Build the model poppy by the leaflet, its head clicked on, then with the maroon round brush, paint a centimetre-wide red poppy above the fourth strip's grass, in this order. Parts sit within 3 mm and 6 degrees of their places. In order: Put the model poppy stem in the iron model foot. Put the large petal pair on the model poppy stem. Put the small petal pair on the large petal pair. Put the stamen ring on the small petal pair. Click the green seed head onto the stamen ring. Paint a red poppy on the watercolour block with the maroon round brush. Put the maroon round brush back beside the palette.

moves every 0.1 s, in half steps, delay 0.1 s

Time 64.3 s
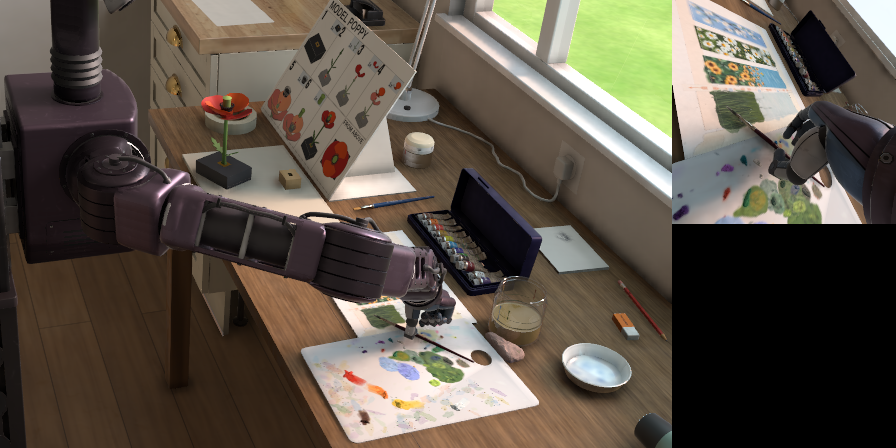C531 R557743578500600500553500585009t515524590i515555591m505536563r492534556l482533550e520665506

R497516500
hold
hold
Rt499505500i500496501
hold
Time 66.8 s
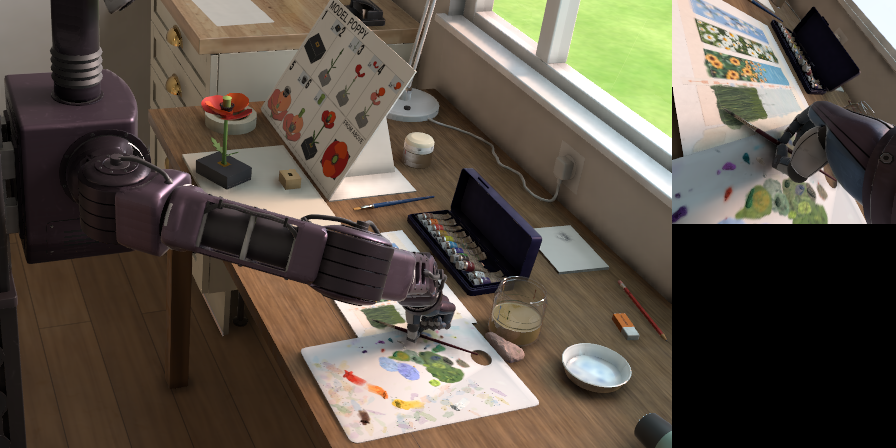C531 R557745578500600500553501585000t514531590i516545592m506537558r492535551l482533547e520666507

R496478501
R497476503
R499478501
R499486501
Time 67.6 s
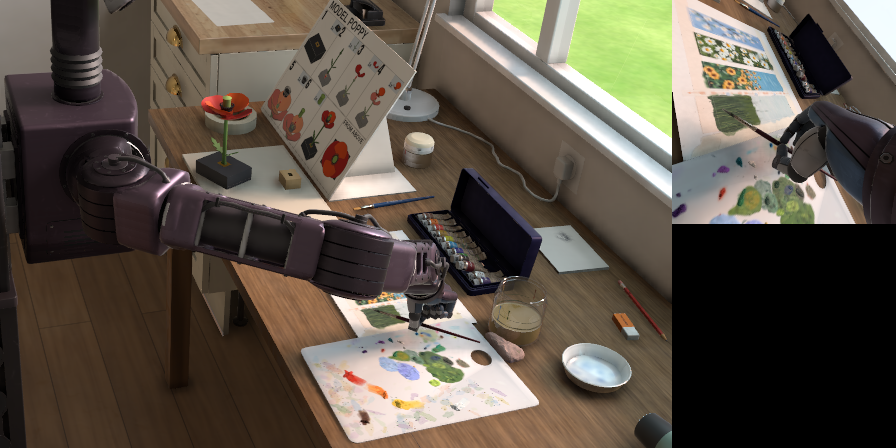C531 R557739578500600500553501585000t514531590i516545592m506537558r492535551l482533547e519663506

R527454507489500483500
R542450512485498473500
R552448516481498466500
R555448516479498464500
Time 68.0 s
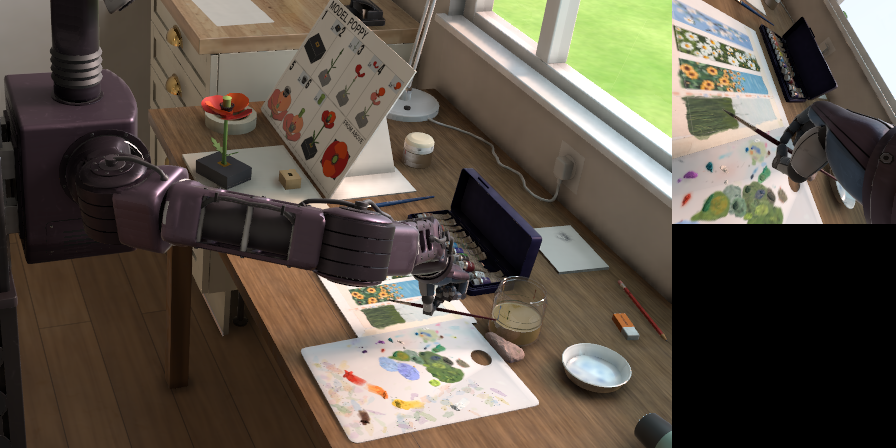C531 R563731579512599493552500585000t514531590i516545592m506537558r492535551l482533547e520659507

R558448516478498463500
R559448515478498463500t501502500i501497498l500501499e507474538
R556448515478498463500e506476541
R556448515478498463500e505480540
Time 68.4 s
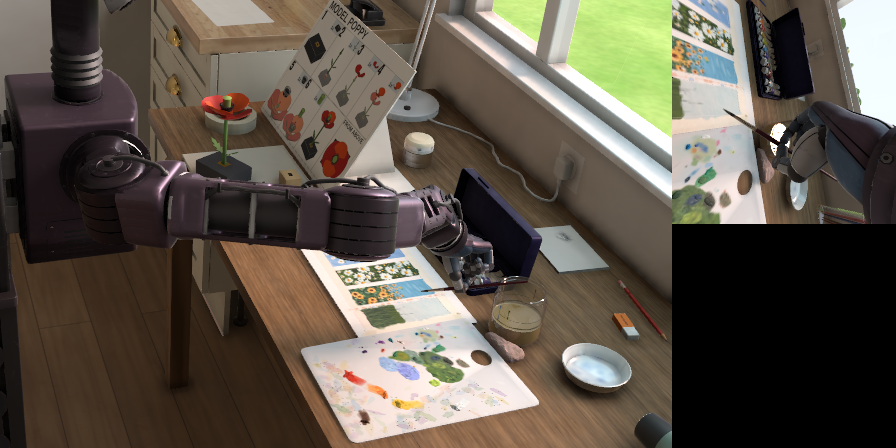C531 R576721582535591480551499586000t515531590i516545591m506537558r492535551l482534546e521655514

R556450515479498464500e505486540
R558450514479498464500e505488543
R556452515479498464500e504492541
R556452515478498463500e502494542
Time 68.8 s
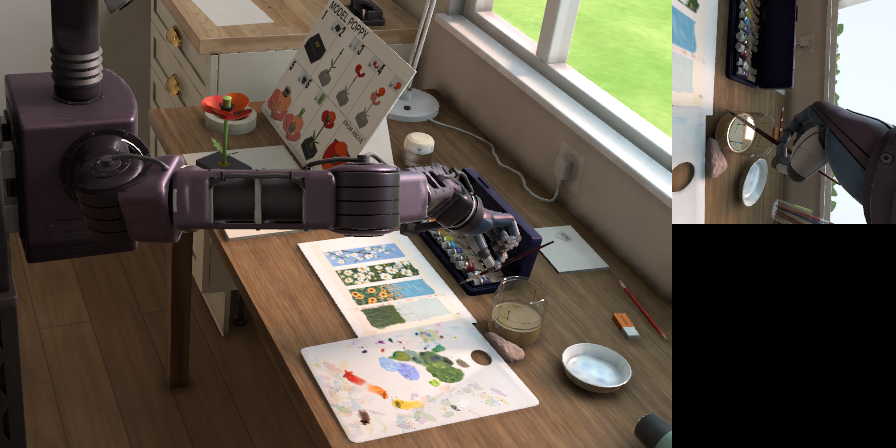C531 R588711584556577468550500587000t515531590i516544591m506537558r492535551l482534546e522652522

R555456514479498462500
R552464513481498463500
R541480510482498467500
R528492509485498473500
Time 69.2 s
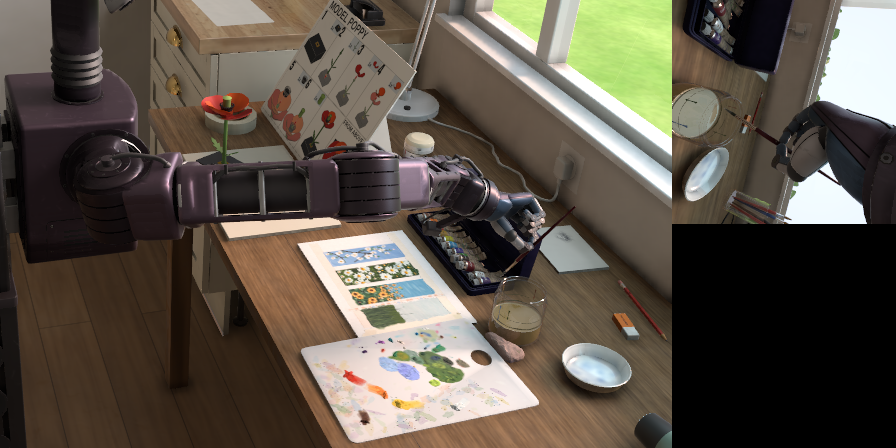C531 R599703587572556460548499588000t515531590i516544591m506537558r492535551l482534546e523651530

R513498504490498484500
R503498503496500493500
hold
hold
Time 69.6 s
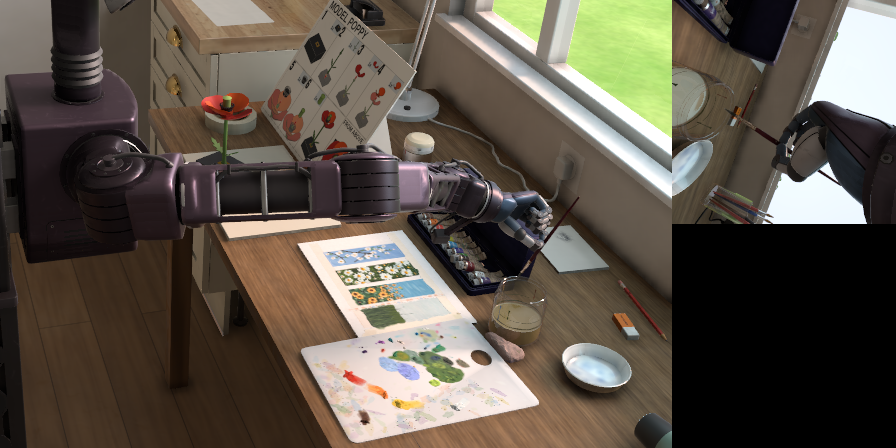C531 R602702587578547458548500588000t515531590i516544591m506537558r492535551l482534546e523654534

R496516501
R494536500
R493560498
R496572499e501542510
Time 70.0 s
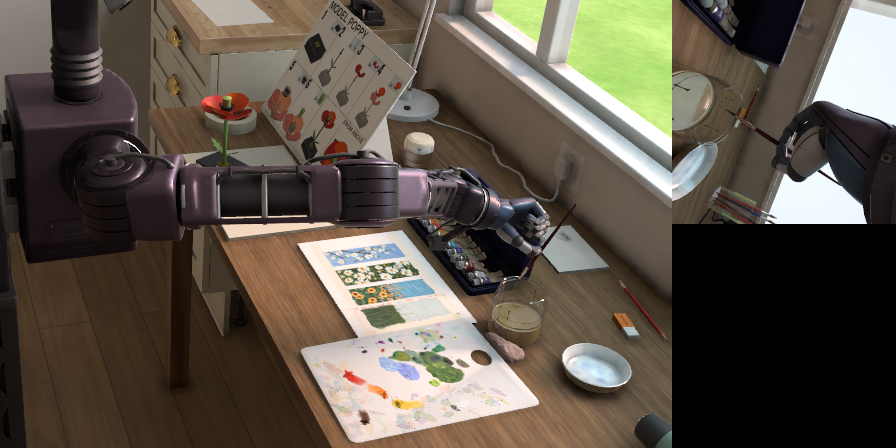C531 R602707587578547458548500588000t515531590i516544591m506537558r492535551l482534546e523656534

R496578501
R497572503
R500550508
R501524513
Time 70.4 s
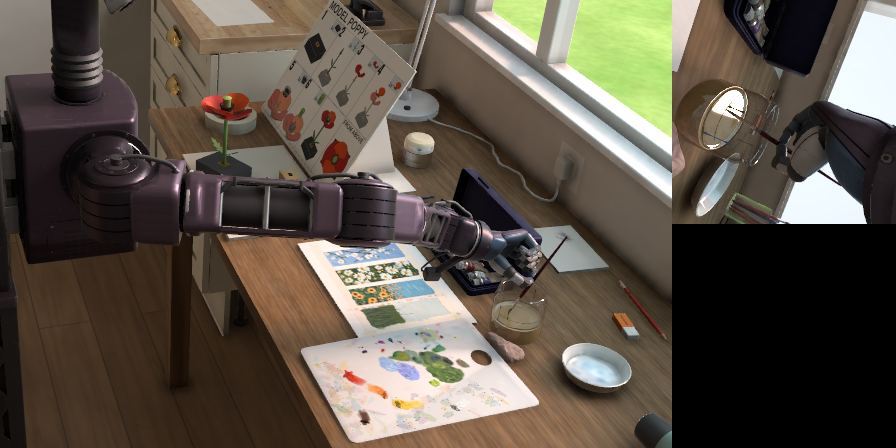C531 R602721587577547458548500588000t515531590i516544591m506537558r492535551l482534546e523665536

R491506508
R480500494
R490498481
R507498479
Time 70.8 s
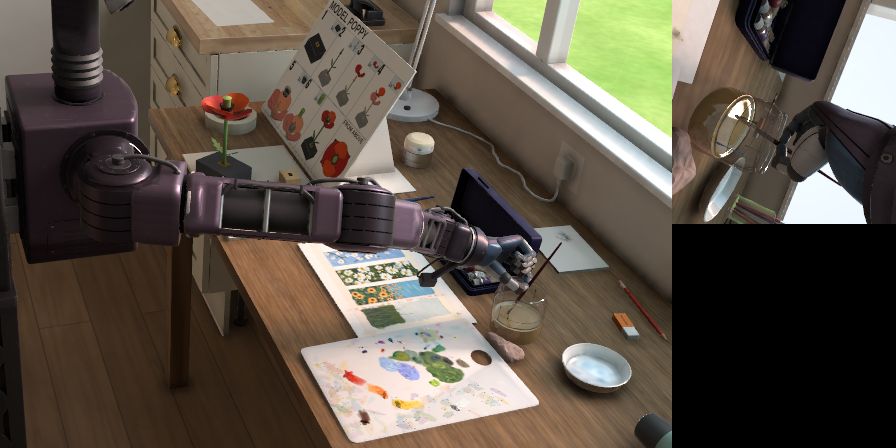C531 R600723587578547458548500588000t515531590i516544591m506537558r492535551l482534546e523668537

R517500495e499516499
R515498513
R498498521
R481498515
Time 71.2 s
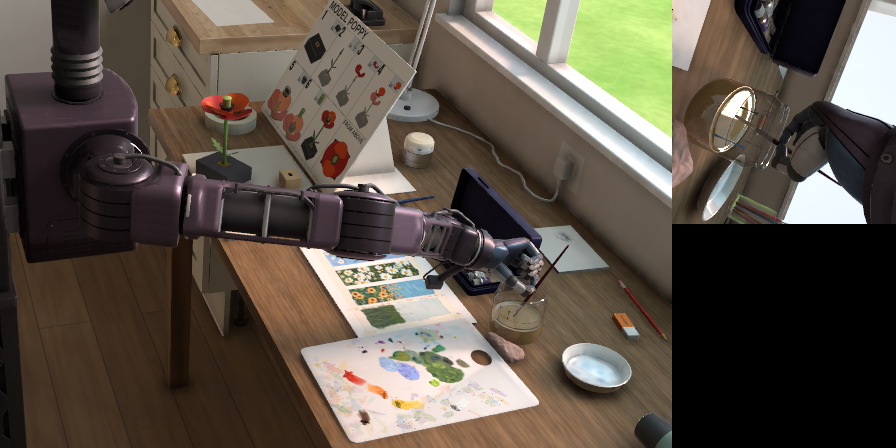C531 R603723587577547458548500588000t515531590i516544591m506537558r492535551l482534546e523669536

R477498497
R488498481
R507498482
R520498497
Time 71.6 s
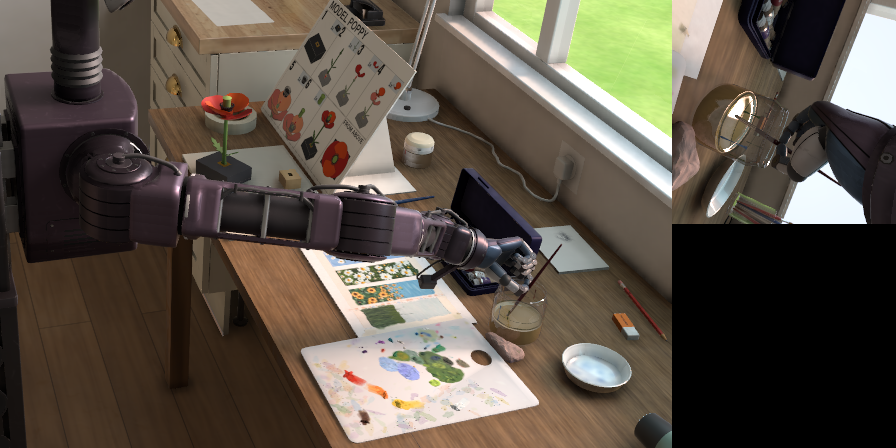C531 R600723586578547458548500588000t515531590i516544591m506537558r492535551l482534546e523669535

R513498516
R497498525
R481498512
R476498495
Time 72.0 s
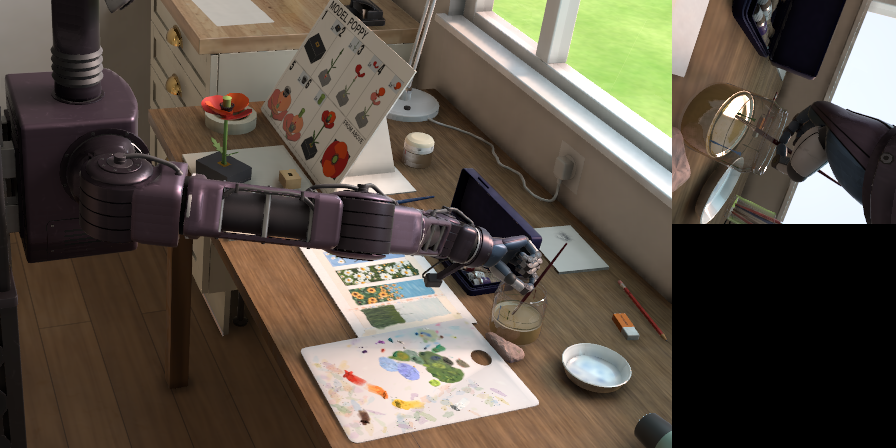C531 R602723588578547458548500588000t515531590i516544591m506537558r492535551l482534546e523670537

R490498479
R509498480
R518498499
R514498517
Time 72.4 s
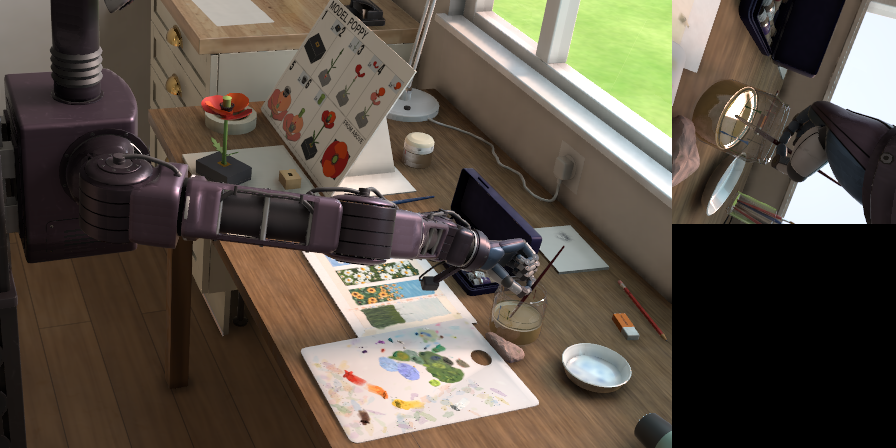C531 R602723585578547458548500588000t515531590i516544591m506537558r492535551l482534546e523670534

R494498523
R479498512
R479498493e502488484
R493498479
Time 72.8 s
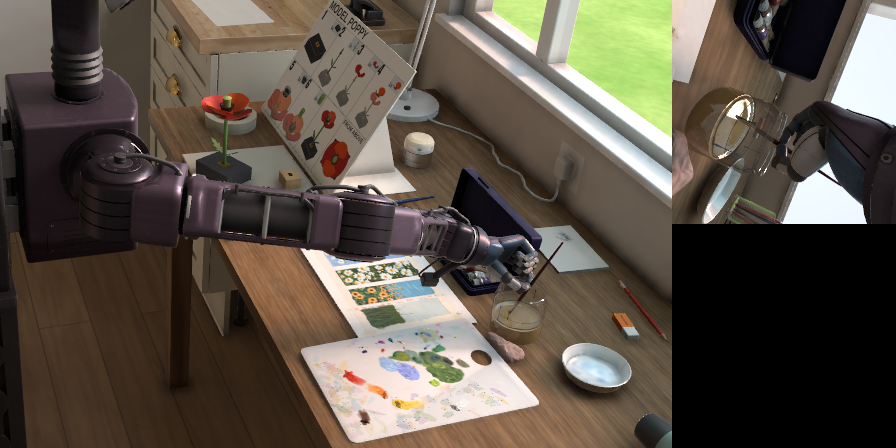C531 R601723588578547458548500588000t515531590i516544591m506537558r492535551l482534546e523670537

R512498483
R520496497
R513486510
R497472511
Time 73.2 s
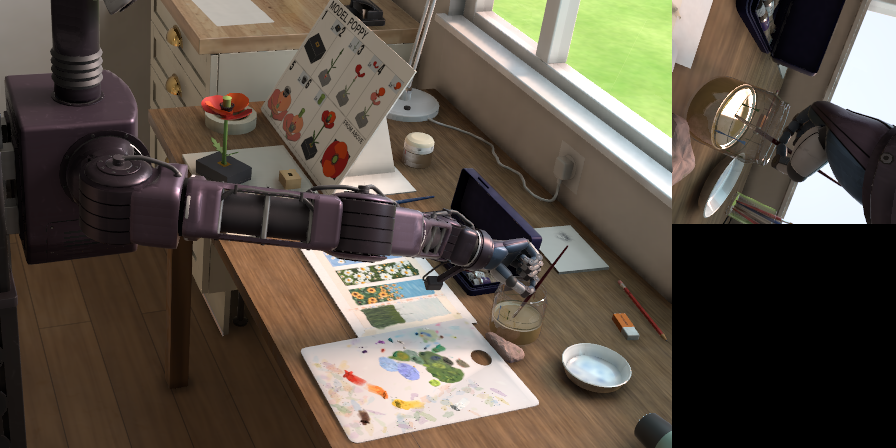C531 R603723586578547458548500588000t515531590i516544591m506537558r492535551l482534546e523669535

R487450507
R487434501
R492422500
R496414499e497442483
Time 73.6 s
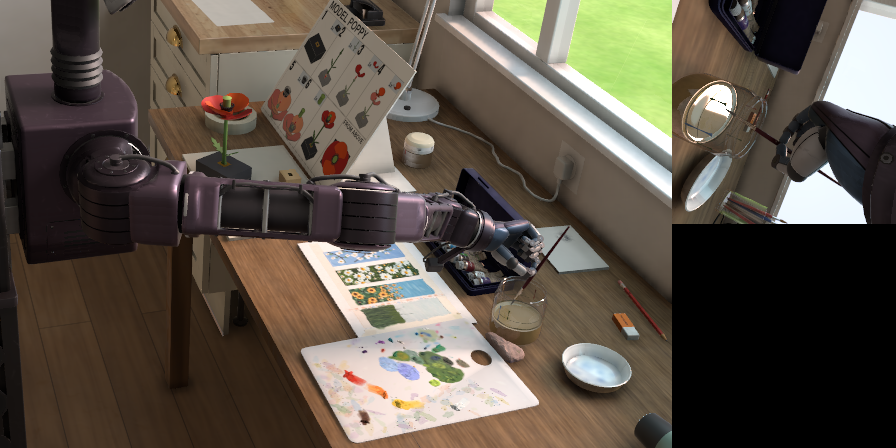C531 R602713587578547458548500588000t515531590i516544591m506537558r492535551l482534546e524664534

R497412494503502500500e497442486
R496422482507504499500e496450476
R491460450513508499500
R487500418516512499500
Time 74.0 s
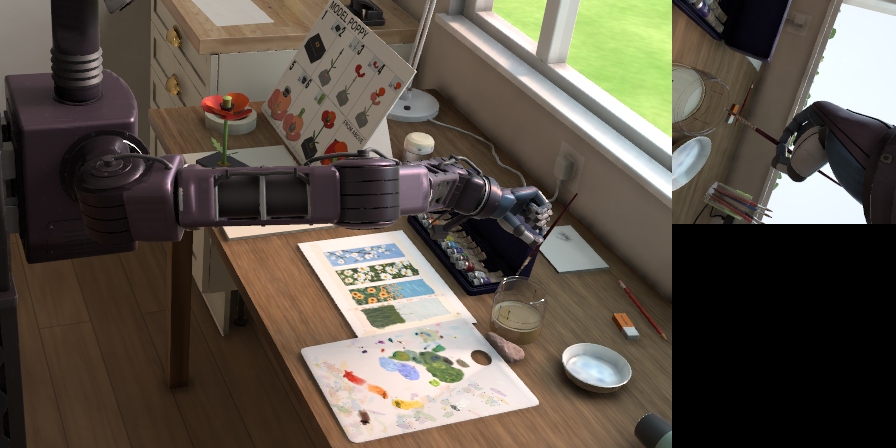C531 R601698585577548458549497587000t515531590i516544591m506537558r492535551l482534546e523654530

R486542408518514499500
R487562418518514499500
R489580443518512499500
R493584465517512497500
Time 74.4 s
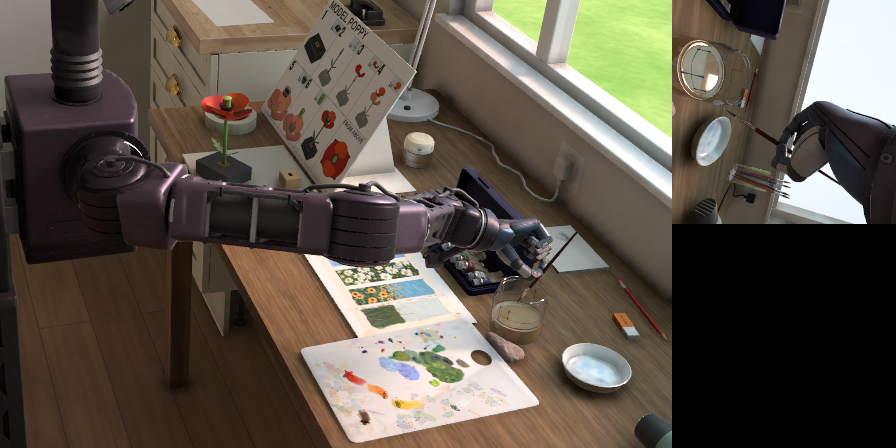C531 R599704570574552458556488582000t515531590i516544591m506537558r492535551l482534546e522658516

R496574484513508499500e501550501
R497556494508506500500e500534506
R497528500e501518507
Re501508504
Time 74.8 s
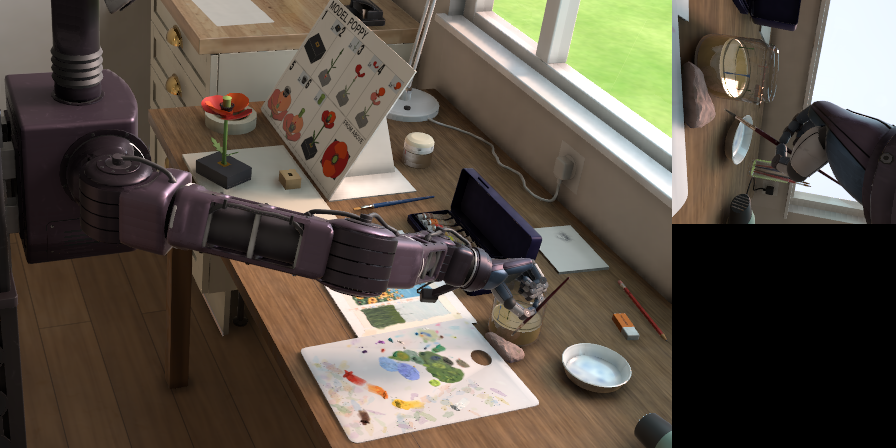C531 R599719565572556458560480577000t515531590i516544591m506537558r492535551l482534546e522667514

R499498501501500499500
hold
hold
Ri500498499
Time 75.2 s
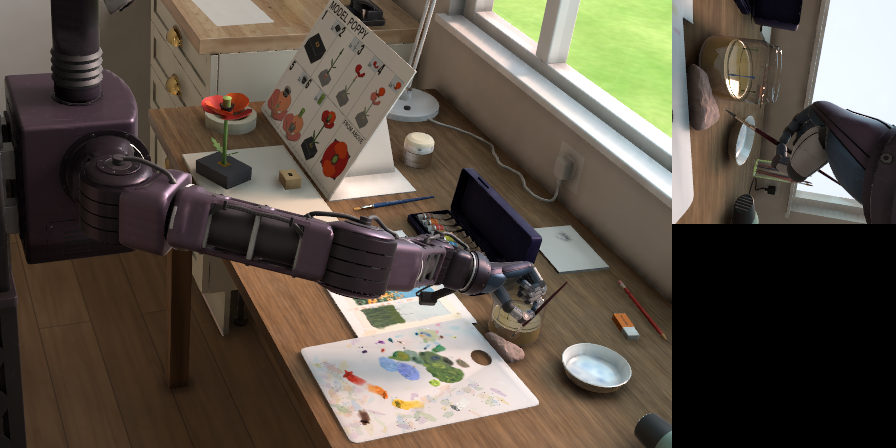C531 R599720565572556458561479577000t515531590i516544591m506537558r492535551l482534546e522668514

hold
hold
R497498500
hold
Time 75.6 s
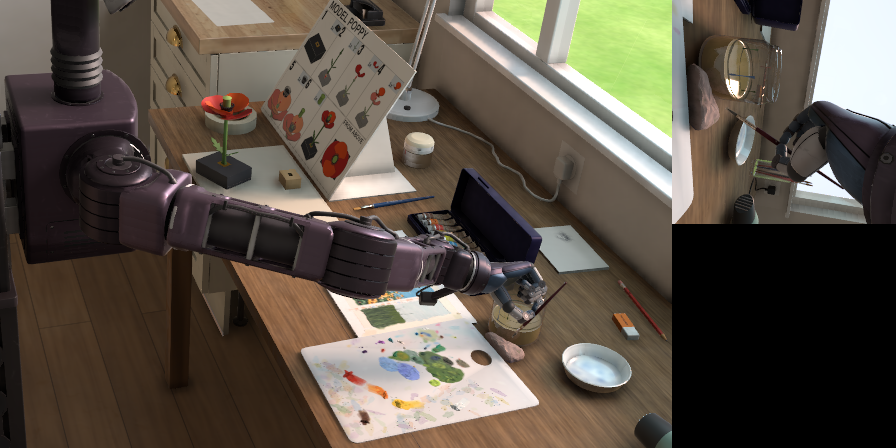C531 R599720565572556458561479577000t515531591i516545591m506537558r492535551l482534546e522668514

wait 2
R494506500
R492514500
R492518500
R493518501
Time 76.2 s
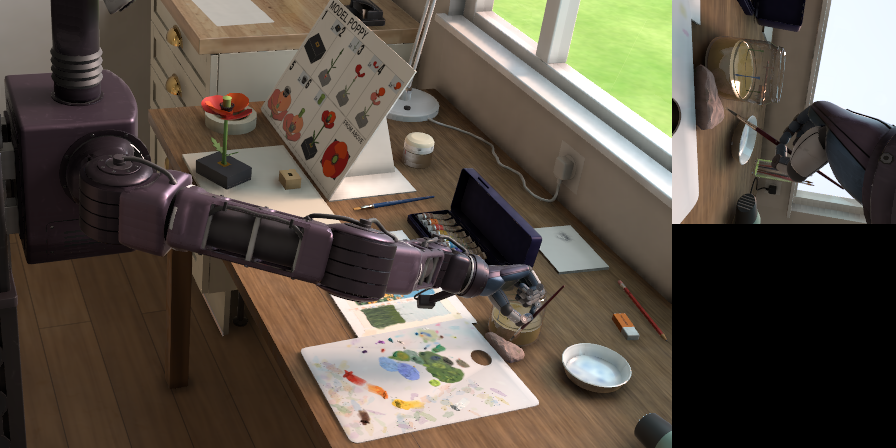C531 R598721565572556458561479577000t515531591i516545591m506537558r492535551l482534546e521669514

R496514501
R497512500
R497508500
hold
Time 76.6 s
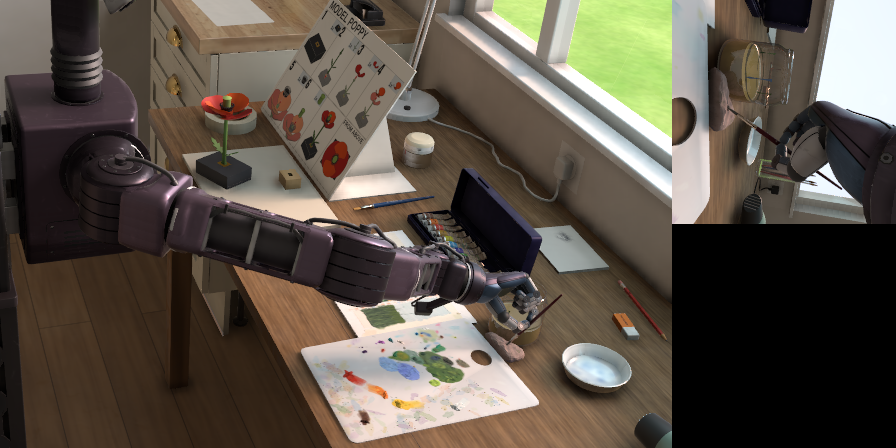C531 R597725564572556458561479577000t515531591i516545591m506537558r492535551l482534546e521671514

hold
R499498501
hold
hold
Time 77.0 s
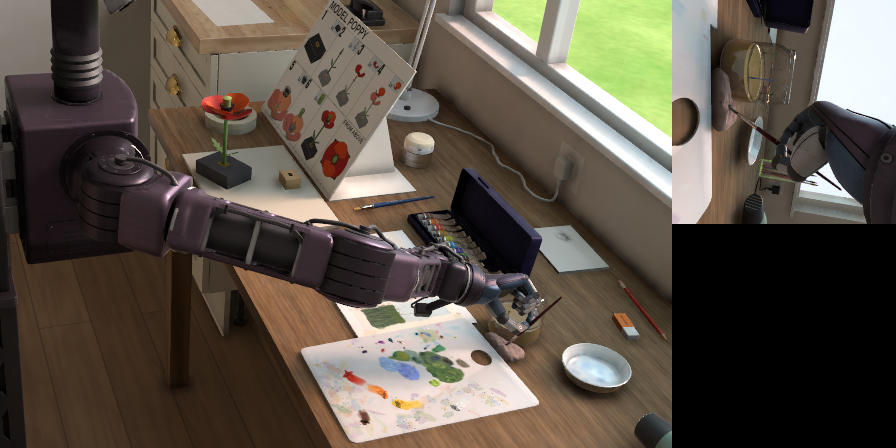C531 R597725564572556458561479577000t515531591i516545591m506537558r492535551l482534546e521672514

hold
R499496501
R499482501
R496468501
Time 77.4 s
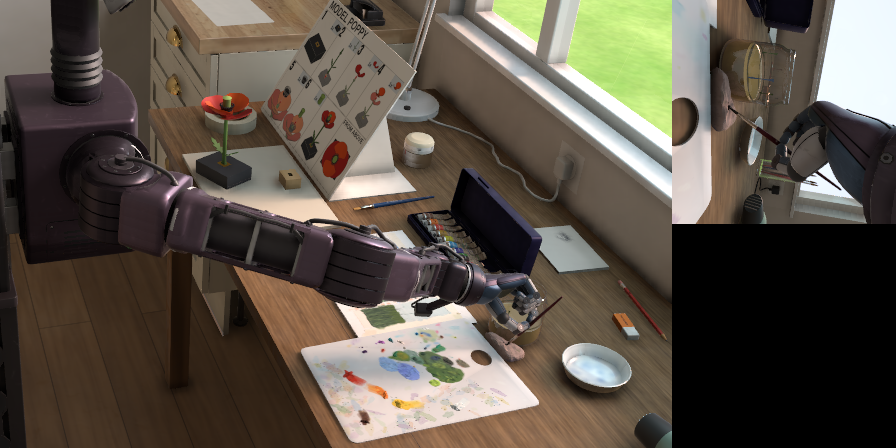C531 R598725565572556458561479577000t515531591i516545591m506537558r492535551l482534546e521672514

R486460497500498503500
R472462491499494504500e492462466
R447478482498486510500
R424494473497478514500
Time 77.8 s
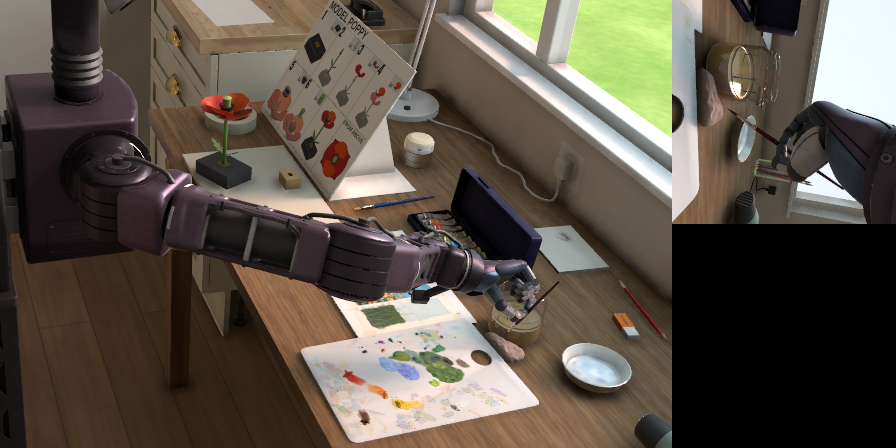C531 R594718563572557460559481578000t515531591i516545591m506537558r492535551l482534546e521667511

R406508466495474518500
R400510463495472518500
R396512465497470520500
R396514465497470520500
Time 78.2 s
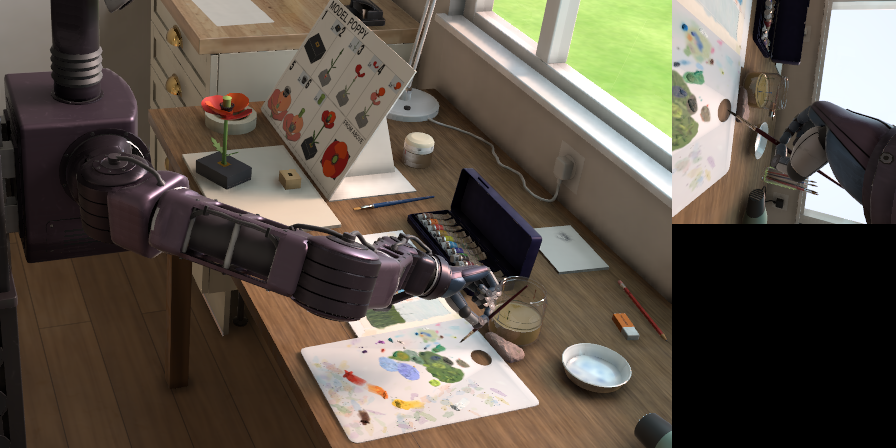C531 R577720557571564471546489588000t515531591i516545591m506537558r492535551l482534546e515663495

R396512465495470521500
R396514465495470521500
R401514467497470520500e435508430
R413518470497472517500e439514440
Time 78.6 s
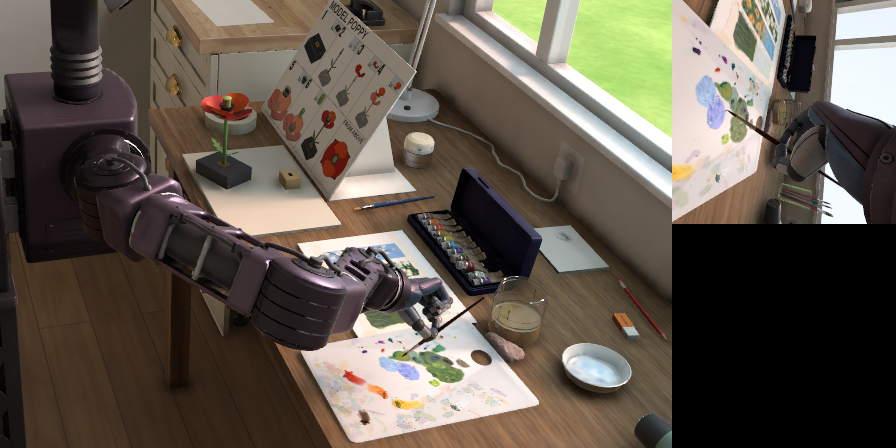C531 R557722551566573483529496596000t515531591i516545591m506537558r492535551l482534546e504662480

R435520476498478516500
R458520485498484513500
R479516495498490507500
R492508500
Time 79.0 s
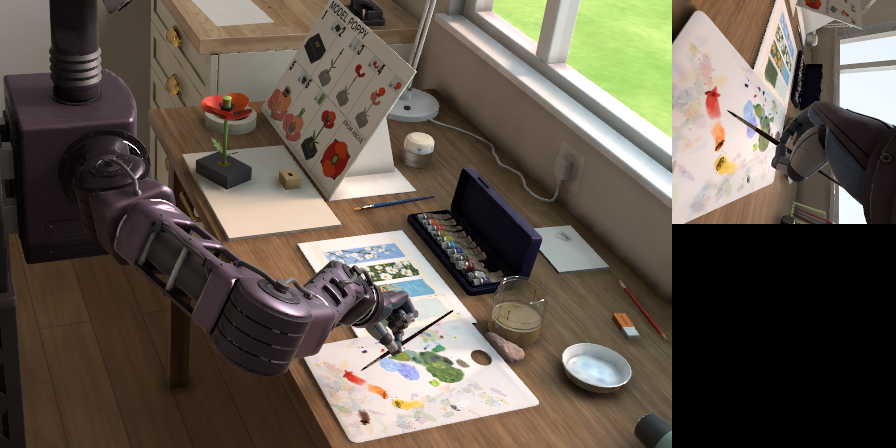C531 R546726547562578491516499599000t515531591i516545591m506537558r492535551l482534546e495664471

hold
hold
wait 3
R500502503
hold
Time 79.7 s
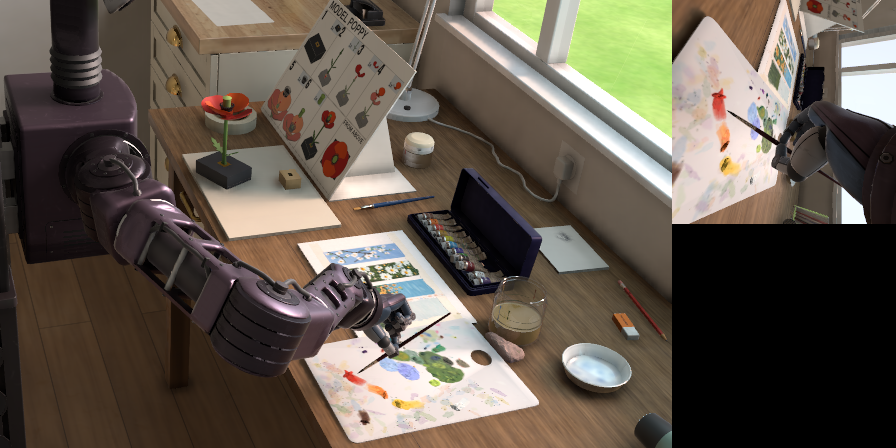C531 R545727546561579491515499599000t515531591i516545591m506537558r492535551l482534546e495664471

hold
hold
R506506497500500503500
R509512494501500507500
R509518494
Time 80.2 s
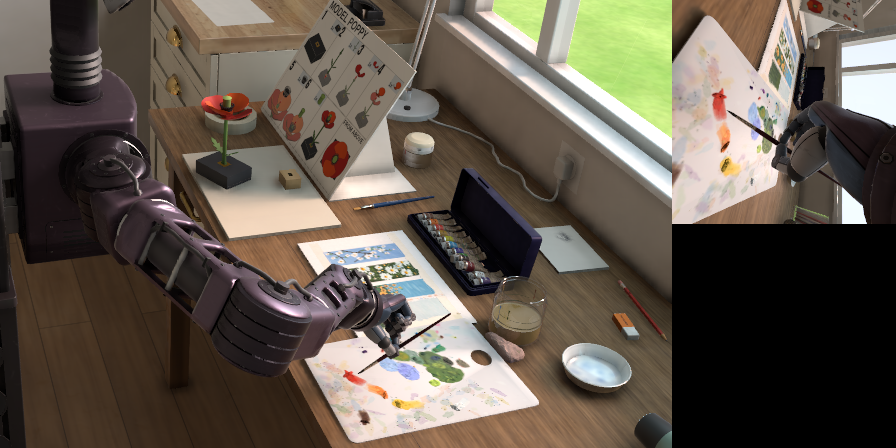C531 R545727546561579491515499599000t515531591i516545591m506537558r492535551l482534546e495664471

R503518500500500503500
R499512504
R494504508
R491500508
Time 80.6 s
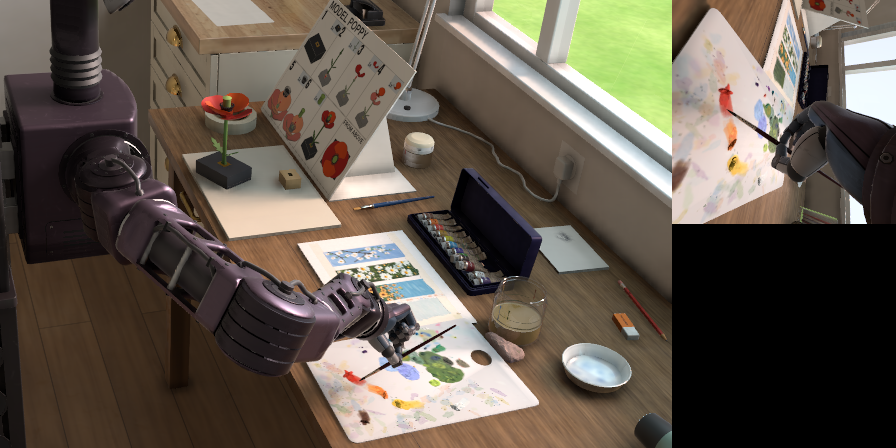C531 R547731546559581491515500599000t515531591i516545591m506537558r492535551l482534546e496665472

R490500507
R496498501
R500498497
R506498494
